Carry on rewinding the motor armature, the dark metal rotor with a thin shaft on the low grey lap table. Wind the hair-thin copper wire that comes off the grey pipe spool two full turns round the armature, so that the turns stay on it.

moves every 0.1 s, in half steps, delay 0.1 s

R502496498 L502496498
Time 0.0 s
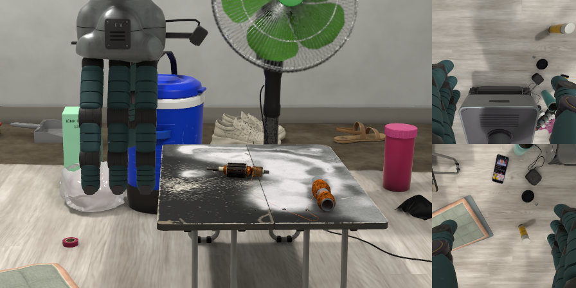C515 R466571506500600500506500400202t500381732i537616735m500616735r463616735e497377517 L428562382501600500494500600202t500620732i537383734m500383734r463383734e472373366

R502502498 L502502500
R502514498e500526502 L500516500e500526502
R502532498e500542500 L500534498e498544500
R502546498e500556500 L502548498e498556500
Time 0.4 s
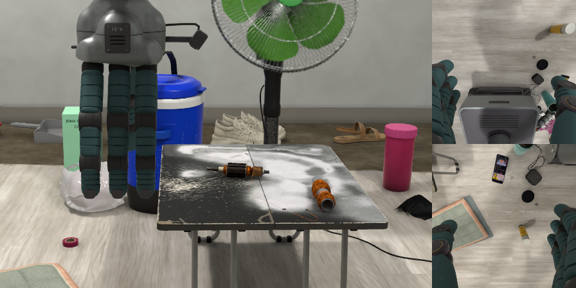C515 R466574506500600500506500400202t500381732i537616735m500616735r463616735e497379517 L428564382501600500494500600202t500620732i537383734m500383734r463383734e472374366

R500550498e498560500 L502550500e498558500
R500546498e500556502 L502544500e498554502
R502534498e500546502 L502534498e500544502
R502528500e502538500 L500528498e500540500
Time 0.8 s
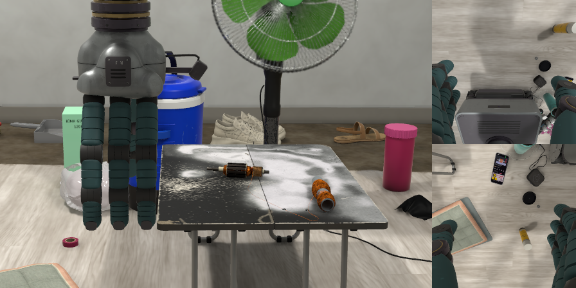C515 R466585505500600499506499400202t500381732i537616735m500616735r463616735e497390517 L428575382501600500494500600202t500620732i537383734m500383734r463383734e472385366

R502522498e504534502 L500524498e500534498
Re505522505 Le500522500
hold
hold
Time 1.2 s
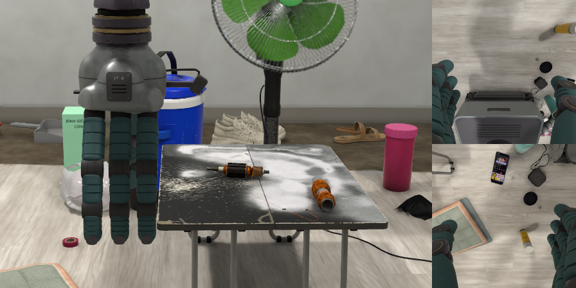C515 R466589506500600500506500400202t500381732i537616735m500616735r463616735e497395517 L428579382501600500494500600202t500620732i537383734m500383734r463383734e472391366

R502500498
hold
R506496503500502500500t500503500i500497500m500497500r500497500
R518492516502508500500t500509500i500491500m500491500r500491500
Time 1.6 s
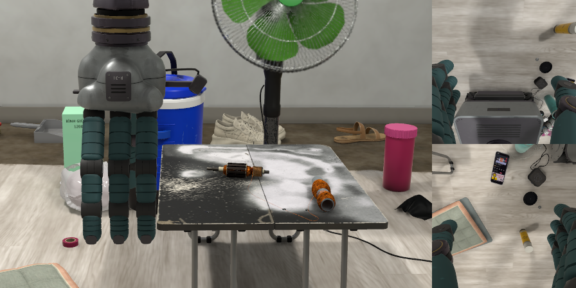C515 R466589506500600500506500400202t500381732i537616735m500616735r463616735e498395517 L428579382501600500494500600202t500620732i537383734m500383734r463383734e472390366

R532490534502516500500t500511500i500488500m500488500r500488500
R549486555500524502500t500510500i500489500m500489500r500489500
R565484573500530500500t500508499i500489499m500489499r500489499
R572484582502534500500t500506499i500489499m500489499r500489499 L502496500
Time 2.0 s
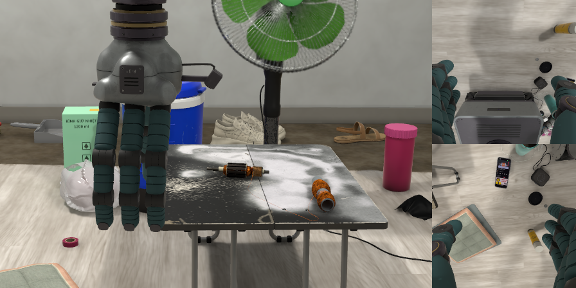C515 R473587515500600500492500400180t500393733i537602735m500602735r463602735e500393519 L428579382501600500494500600202t500620732i537383734m500383734r463383734e472390366

R570488580502534500500t500506500i500489500m500489500r500489500
R570488580502534500500t500507500i500488500m500488500r500488500e563498544
R572490582502534500500t500508500i500487500m500487500r500487500e570500547 L502496498
R572492580502534500500t500509500i500488500m500488500r500488500e571506545 L502496498
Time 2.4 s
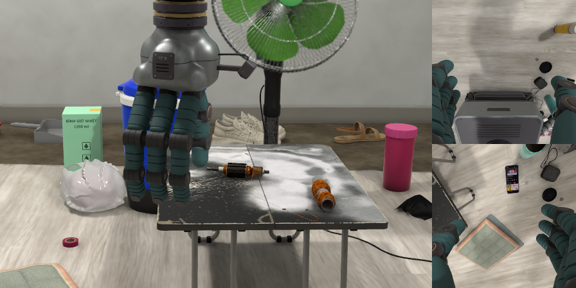C515 R487585532500600501467501406158t500401732i537587735m500587735r463587735e511389527 L428579382501600500494500600202t500620732i537383734m500383734r463383734e472391366

R570492580502534500500t500509499i500488500m500488500r500488500e573506544
R570494580502534500500t500510499i500488500m500488500r500488500e579510545
R570494582502532500500t500510500i500488500m500488500r500488500e579512541
R568496579504532502500t500511500i500488500m500488500r500488500e584514539
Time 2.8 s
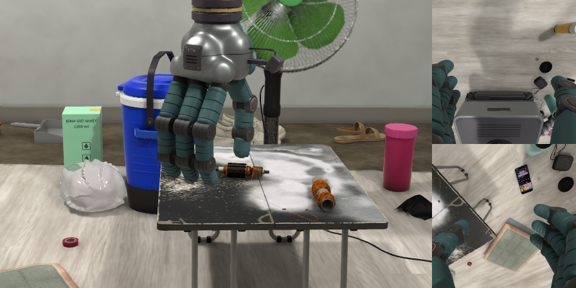C515 R501585550500600502444502417131t500412732i537572734m500572734r463572734e527389537 L428579382501600500494500600202t500620732i537383734m500383734r463383734e472390366

R570498580504534502500t500512500i500488500m500488500r500488500e584516535
R572500580502534502500t500512500i500488500m500488500r500488500e579520530
R568504581502532502500t500512500i500488500m500488500r500488500e583528529
R568506579504532502500t500511500i500488500m500488500r500488500
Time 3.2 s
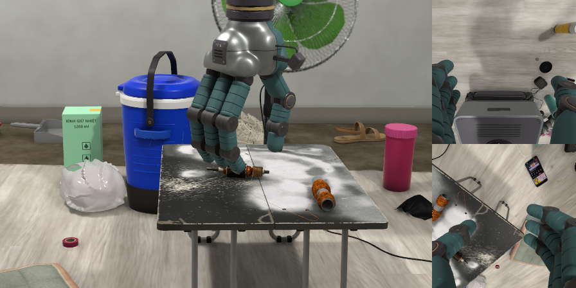C515 R515585567500600503426502433104t500425732i537558734m500558734r463558734e544392544 L428579382501600500494500600202t500620732i537383734m500383734r463383734e472391366

R570508580504534502500t500512500i500490500m500490500r500490500
R568510579504532502500t500512500i500495500m500495500r500495500
R570514580504532502500t500512500i500497500m500497500r500497500
R569520577504532502500t500512500
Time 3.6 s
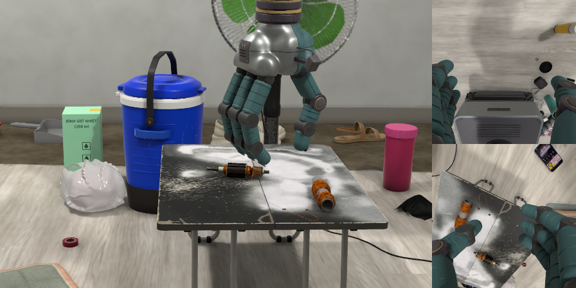C515 R529588584501600504412503453080t500439732i537547735m500547735r463547734e561398549 L428579382501600500494500600202t500620732i537383734m500383734r463383734e472391366

R569524577504532502500t500506500i500499500m500499500r500499500
R565528577503530504500t500506499i500496499m500496499r500496499
R567532577506530503500t500502500i500499500m500499500r500499500
R565540573506528503500t500503500i500499500m500499500r500499500
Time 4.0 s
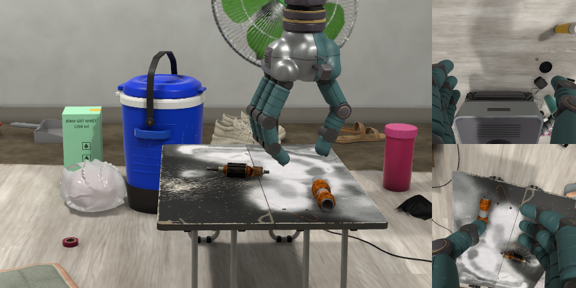C515 R543594601500600504403501475069t500447732i537545734m500545734r463545734e575408551 L428579382501600500494500600202t500620732i537383734m500383734r463383734e472391366

R558544568506526503500t500510499i500496500m500496500r500496500
R551546557506522503500t500502500i500501500m500501500r500501500
R537542545506516501500t500504500i500499500m500499500r500499500
R526534530506510501500t500499500i500503500m500503500r500503500
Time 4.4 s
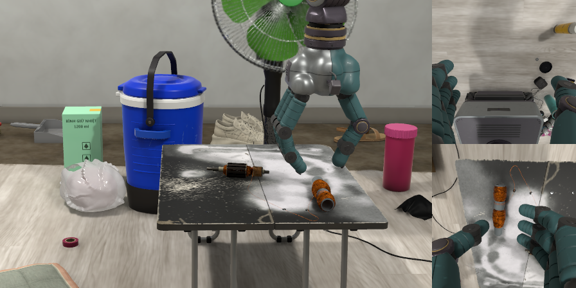C515 R554604615500600505400500493062t500453731i537544734m500544734r463544734e584425551 L428579382501600500494500600202t500620732i537383734m500383734r463383734e472391365

R514524518506506501500
R507512509t500499500
R500502502
hold
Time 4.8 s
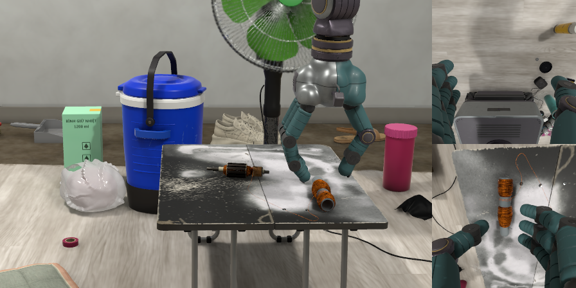C515 R557609619499600506400500497065t500452731i537546734m500546734r463546734e586434549 L428579382501600500494500600202t500620732i537383734m500383734r463383734e472391365

hold
hold
hold
R498494500
R498492498
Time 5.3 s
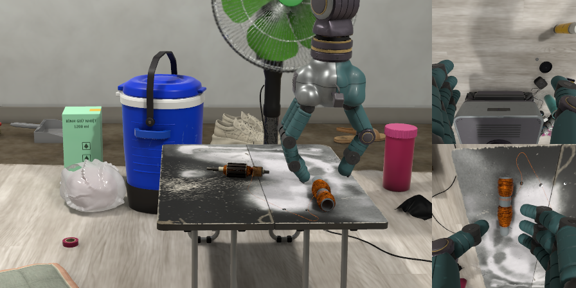C515 R557609619500600507400500497065t500452731i537546734m500546734r463546734e585433549 L428579382501600500494500600202t500620732i537383734m500383734r463383734e472391365

R500492498
hold
hold
hold
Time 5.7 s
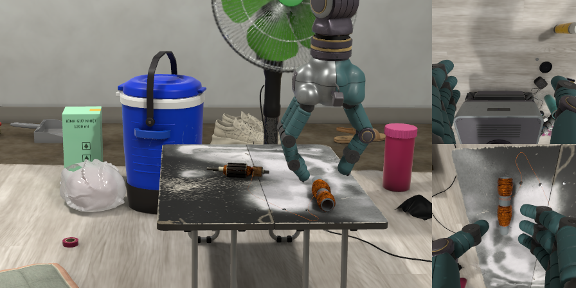C515 R557608619500600507400500497065t500452731i537546734m500546734r463546734e585432550 L428579382501600500494500600202t500620732i537383734m500383734r463383734e472391365

R500498500t500504500i500496500m500496500r500496500
R500502502500502500500
R500506502i500496500m500496500r500496500
R500508502500502500500t500504500i500496500m500496500r500496500
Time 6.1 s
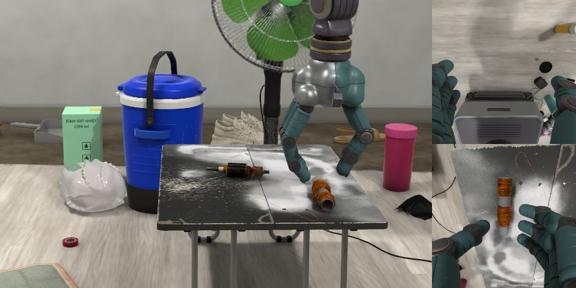C515 R557609619500600507400500498059t500455731i537543734m500543734r463543734e585433549 L428579382501600500494500600202t500620732i537383734m500383734r463383734e472391365

R500508500500502500500t500506499
R502508500t500502500
R502506500t500507499i500497500m500497500r500497500
R502506500502502500500t500499501i500499501m500499501r500499501
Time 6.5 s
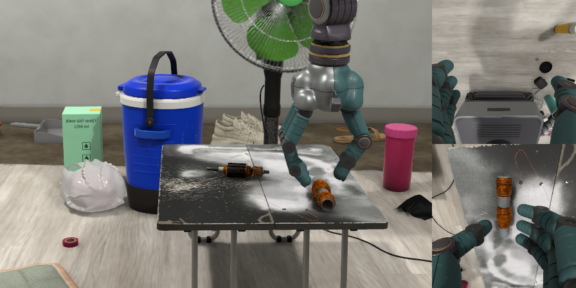C515 R557612620500600507400500499052t500459731i537539734m500539734r463539734e584437549 L428579382501600500494500600202t500620732i537383734m500383734r463383734e472391365

R500508500t500503500i500498500m500498500r500498500
R500508500500502500500t500497501i500501500m500501500r500501500
R500508498500502500500
R502508498i500501500m500501500r500501500
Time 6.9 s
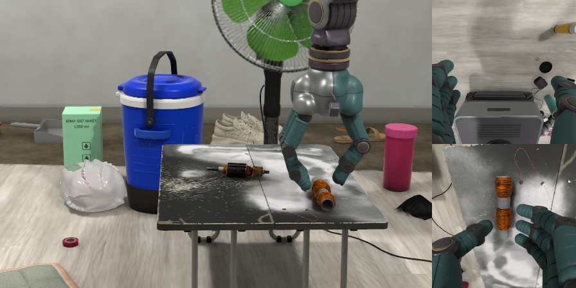C515 R557614620500600507400500500049t500460731i537538734m500538734r463538734e583440548 L428579382501600500494500600202t500620732i537383734m500383734r463383734e472391365

R502508500
R500506500
R500506498
R500506498
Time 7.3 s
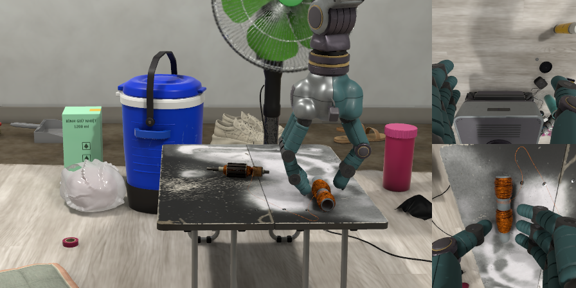C515 R557616620500600507400500500051t500459732i537539734m500539734r463539734e583443547 L428579382501600500494500600202t500620732i537383734m500383734r463383734e472391365

R500506500
R500506500
R500506498
R500508498
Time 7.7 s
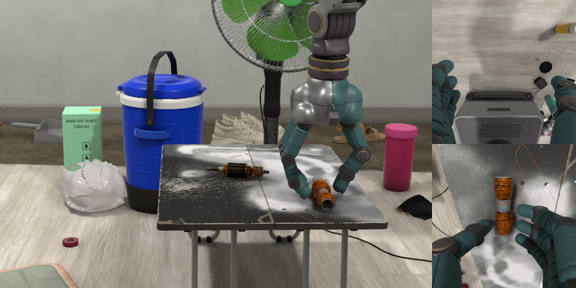C515 R557619620500600507400500500052t500459732i537539734m500539734r463539734e582445547 L428579382501600500494500600202t500620732i537383734m500383734r463383734e472391365

R500508498
R502506498
R502496498
hold
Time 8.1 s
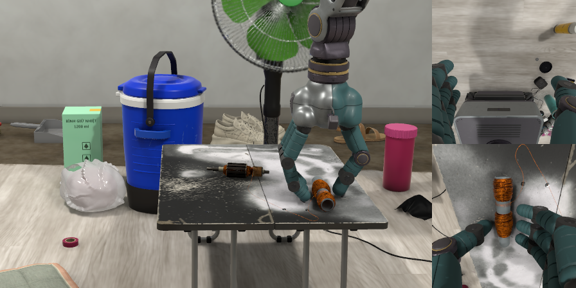C515 R557620620500600507400500501052t500459732i537538734m500539734r463539734e582448546 L428579382501600500494500600202t500620732i537383734m500383734r463383734e472391365

hold
hold
Ri500501501
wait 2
R500494498
R500492498
